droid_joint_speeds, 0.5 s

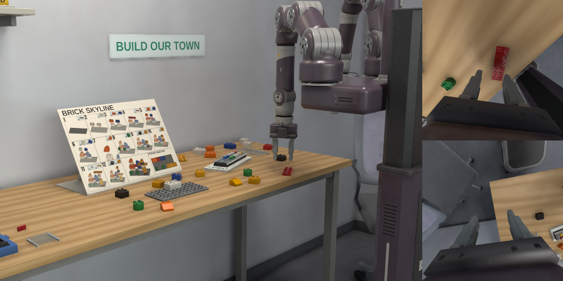R joints 34 17 43 100 0 20 -34, 331 -375 980, 0 0 -100, 0 100 0, 63. L joints -35 55 22 102 30 0 124, 332 0 843, 0 0 -100, -87 -49 0, 46. Torso joints 823. Base. Camera -784 1471 1261, 70 -69 -19, -70 -71 -1

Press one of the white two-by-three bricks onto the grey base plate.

[0.00, 0.00, 0.00, 0.00, 0.00, 0.00, 0.00, 0.33, -0.13, 0.36, -0.65, 0.33, 0.06, -0.03, 0.11, 0.51, 0.000, 0.000, 0.000, 0.000]
